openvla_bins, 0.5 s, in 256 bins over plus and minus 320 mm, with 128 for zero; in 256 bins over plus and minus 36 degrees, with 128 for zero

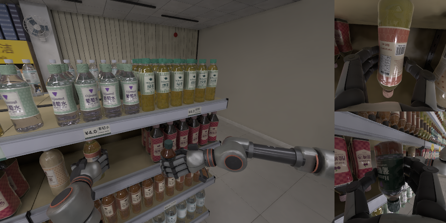R 5 193 527, -88 21 42, -34 33 -88, 52, tips 0 -34 144, 23 35 147, 0 36 146, -23 33 146. L -302 193 552, -27 -19 94, -96 10 -26, 49, tips 0 36 145, 23 -30 147, 0 -31 147, -23 -32 147. Base. Camera 1649, 0 -94 -35

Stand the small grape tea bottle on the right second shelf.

127 128 128 128 128 128 76 128 128 128 128 128 128 128 128 128 128 128 128 128 129 129 128 128 128 74 128 138 131 128 122 129 128 122 129 128 122 129 128 128 128
